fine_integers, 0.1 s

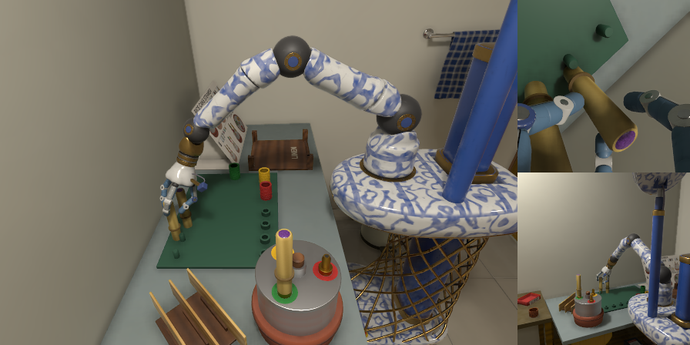R 718 98 132, 38 31 -87, 82 32 47, 45, tips 0 -30 146, 26 15 147, -26 15 147. Camera 396 782 692, 6 -84 -54, -100 -4 -5
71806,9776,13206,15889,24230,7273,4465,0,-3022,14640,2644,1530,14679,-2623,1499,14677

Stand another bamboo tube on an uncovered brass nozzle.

71792,9819,12189,15869,24221,7283,3520,0,-2523,14642,2157,1240,14680,-2136,1209,14678
